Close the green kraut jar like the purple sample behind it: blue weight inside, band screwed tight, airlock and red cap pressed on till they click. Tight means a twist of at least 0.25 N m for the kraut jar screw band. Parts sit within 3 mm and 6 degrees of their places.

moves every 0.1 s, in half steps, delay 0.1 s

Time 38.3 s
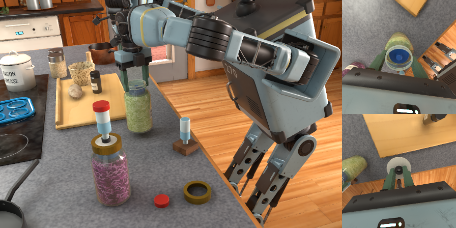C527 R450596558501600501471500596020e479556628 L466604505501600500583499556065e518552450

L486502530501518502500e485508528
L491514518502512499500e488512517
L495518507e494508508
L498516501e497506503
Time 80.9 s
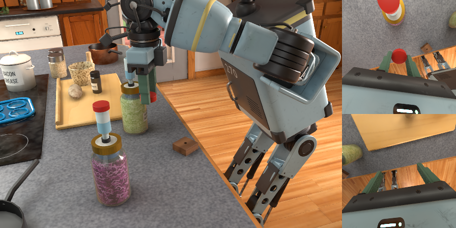C527 R458587579499600500471500596094e488556646 L483574428501600500526499597038e553548415

L474454581
L470480595
L468500599e459484542
L467506601501500502500e461484543
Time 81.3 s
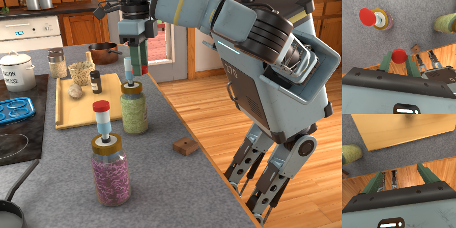C527 R458587579500600500471500596094e488556646 L477568447501600500526500597038e544543424

L468508599e456488547
L470508601e457490551
L468510599e455494556
L467508601e456492563
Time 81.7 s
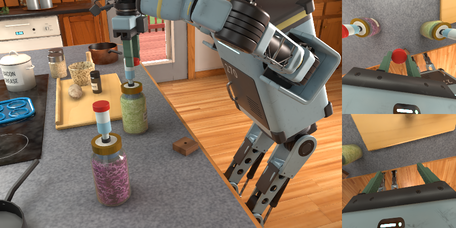C527 R458587579499600500471500596094e488556646 L470570469501600500526500597038e534541435

L467508601
L467510601
L468508599501500502500
L468508599e466500581
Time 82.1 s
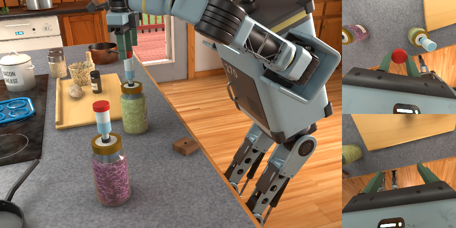C527 R458587579499600500471500596094e488556646 L463571488501600500526500597038e526540447

L472508594e473498583
L475506583
L480506564
L485504544
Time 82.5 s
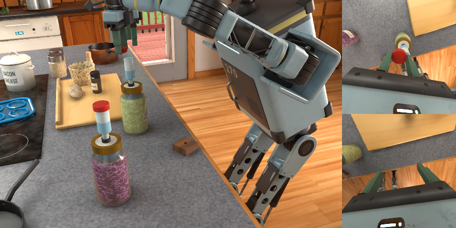C527 R458587579499600500471500596094e488556646 L457573509500600500526500597038e518541468

L492502525
L498500510
hold
hold
hold
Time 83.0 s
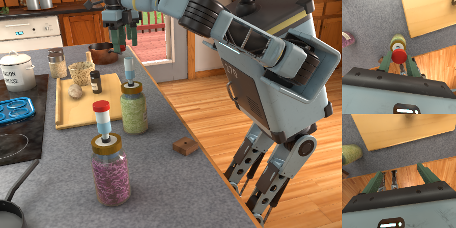C527 R458587579499600500471500596094e488556646 L456573512500600500526500597038e517542472

hold
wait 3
L515506496
L530514493
L535516492
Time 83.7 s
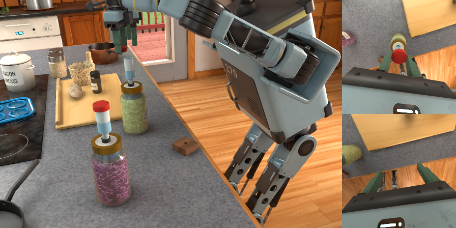C527 R457587579500600500471500596094e488556646 L459575511500600500526500597038e519541467

L527514495
L514516498
L504518499
L500518500
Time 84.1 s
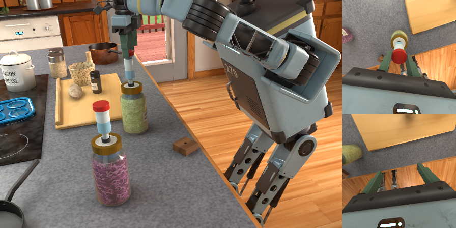C527 R458587579499600500471500596094e488556646 L463578511500600500526500597038e519542462

L500516500e500500497
L500514500
L500512500
hold
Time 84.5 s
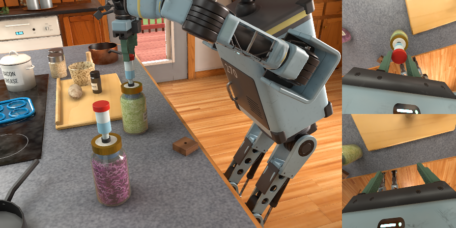C527 R458587579499600500471500596094e488556646 L463581511500600500526500597038e519543461

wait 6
L501500502
hold
hold
hold
L500504500
L500508500
L500512500
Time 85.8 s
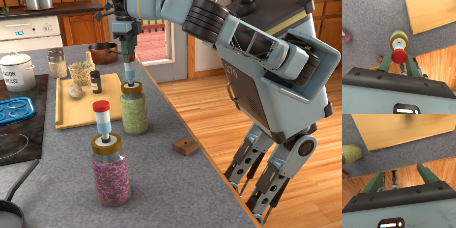C527 R458587579499600500471500596094e488556646 L463582511500600500525500597038e519543460

L500516500
L500516500
L501518502
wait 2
L500510500499500498522
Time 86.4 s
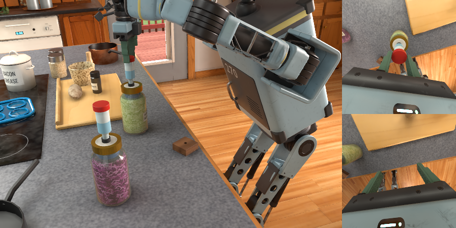C527 R458587579499600500471500596094e488556646 L463582510499600500525500597038e519543460

L500498500
L500476500
L505450496
L524450475
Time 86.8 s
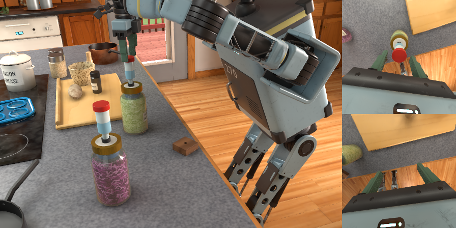C527 R457587579499600500471500596094e488556646 L463577510500600500526500597060e520541462

L543460451e533474446
L556476430e544478422
L564488423e551490411
L567496421e552502410
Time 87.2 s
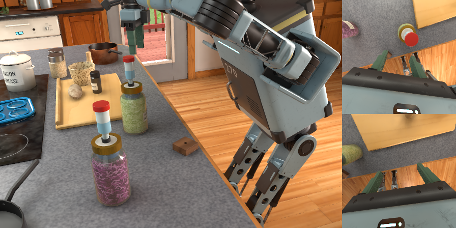C527 R458587579499600500471500596094e488556646 L472571499499600500525500597060e526537451

L568494422e556504414
L567494424e560504422
L565494425e560508429
L552496438e550510445
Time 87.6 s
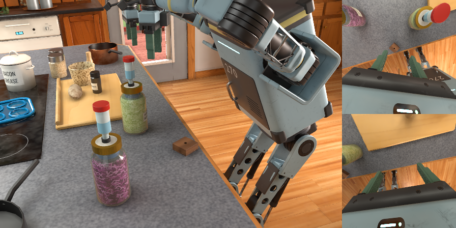C527 R458587579499600500471500596094e488556646 L489570480499600500525500597060e542538429

L537496456e536506465
L519498479
hold
hold
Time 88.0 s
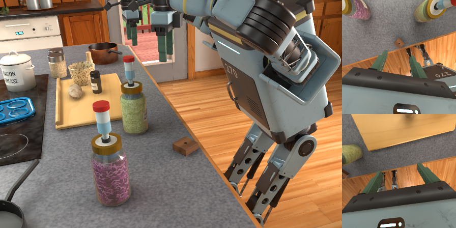C527 R458587579499600500471500596094e488556646 L494570475499600500526500597060e547539424

hold
hold
hold
hold
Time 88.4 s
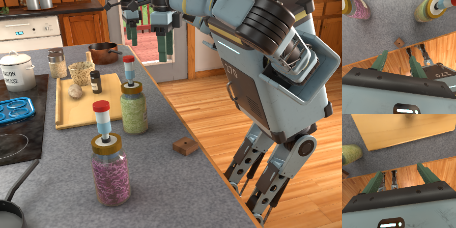C527 R458587579499600500471500596094e488556646 L494570475500600500526500597060e547539424

hold
hold
hold
hold
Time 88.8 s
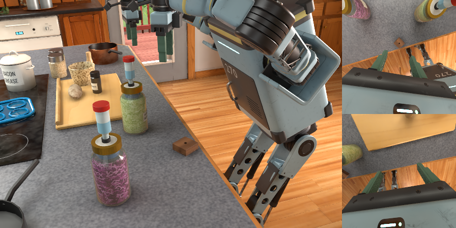C527 R458587579499600500471500596094e488556646 L494570475500600500525500597060e547539424

done
